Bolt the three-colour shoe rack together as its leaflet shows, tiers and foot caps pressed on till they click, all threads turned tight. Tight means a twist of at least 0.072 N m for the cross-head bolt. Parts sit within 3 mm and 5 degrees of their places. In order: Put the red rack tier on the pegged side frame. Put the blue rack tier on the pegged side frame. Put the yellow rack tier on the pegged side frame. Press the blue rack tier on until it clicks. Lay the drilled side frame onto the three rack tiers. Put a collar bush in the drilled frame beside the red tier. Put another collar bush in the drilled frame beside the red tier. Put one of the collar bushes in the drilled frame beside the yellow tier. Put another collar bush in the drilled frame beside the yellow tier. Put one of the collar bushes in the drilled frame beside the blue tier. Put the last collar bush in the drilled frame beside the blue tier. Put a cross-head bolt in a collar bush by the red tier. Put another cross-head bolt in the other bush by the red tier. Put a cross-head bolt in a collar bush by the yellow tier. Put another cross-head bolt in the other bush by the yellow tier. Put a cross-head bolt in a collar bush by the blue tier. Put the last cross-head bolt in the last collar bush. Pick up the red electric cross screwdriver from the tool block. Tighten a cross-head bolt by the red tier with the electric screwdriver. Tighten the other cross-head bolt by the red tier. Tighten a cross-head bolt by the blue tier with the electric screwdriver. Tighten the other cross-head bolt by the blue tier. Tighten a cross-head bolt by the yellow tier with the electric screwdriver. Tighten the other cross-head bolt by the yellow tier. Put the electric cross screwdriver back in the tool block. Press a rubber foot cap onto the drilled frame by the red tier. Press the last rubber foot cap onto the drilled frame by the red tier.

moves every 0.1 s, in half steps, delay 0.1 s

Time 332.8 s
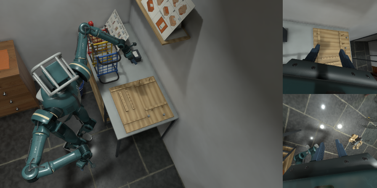C559 R451885316492597475450475417036e389823296 L541864534561578487511475404064e436796546

B510489483
hold
hold
hold
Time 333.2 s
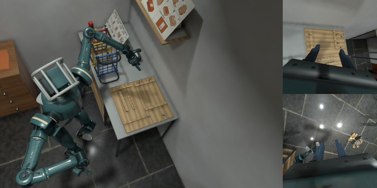C559 R449885311492596475448474419036e386823293 L545865527561578485508475403064e440795542

hold
hold
hold
hold
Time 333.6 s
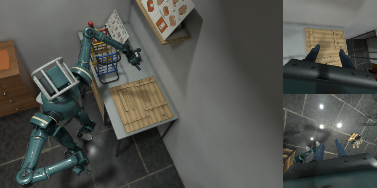C559 R449885311492596475448474419036e386823293 L545864527561578485508475404064e440796542

L504520494494504494472
L514542485485510488500
L527562468482518483500
L541574452483520480500
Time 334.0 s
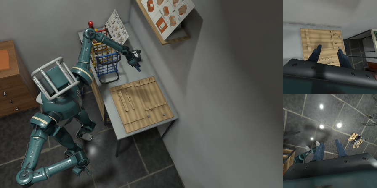C559 R449885311492596475448474419036e386823293 L546870524564573477502468405049e440801545

L555576439486522484500
L565572436490522489500
L569568436494520496500
L569566436499516503500
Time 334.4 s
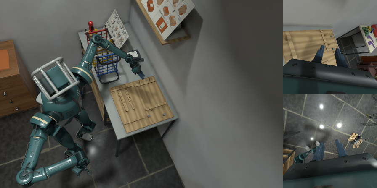C559 R449885311492596475448474419036e386823293 L560888510565563458482460410036e456825549

L564566432505514509500
L557564426508512512500
L553558421515506512500
L551550415520502510500
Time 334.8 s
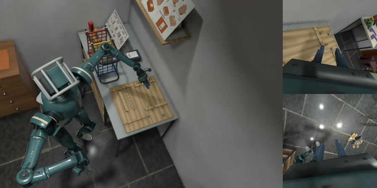C559 R449885311492596475448474419036e386823293 L571900496557569455476462411036e469836544

L548546412526496508500
L542548412528492503500
L528558414529490499500
L513568420528488495500
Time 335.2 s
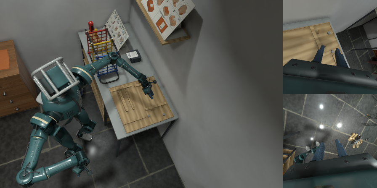C559 R449885311492596475448474419036e386823293 L580911478554579470480478405036e485848532

L498578427526488489500
L486584435522490484500e526548447
L480590441514492480500
L481586449509494478500
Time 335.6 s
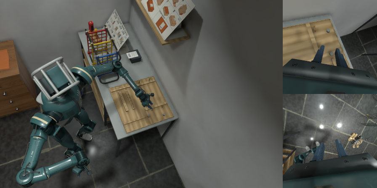C559 R449885311492596475448474419036e386823293 L579930461563577490487497401036e494861517

L486576465504496482500
L497558480501498489500
L502532493498498494500
L501510497499500498500
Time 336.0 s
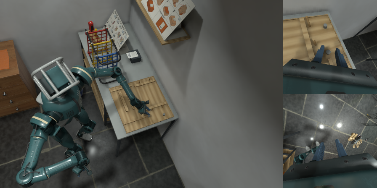C559 R449885311492596475448474419036e386823293 L577942456570571492489500401036e493869512

L500500500
hold
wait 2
L501500502
L503500501
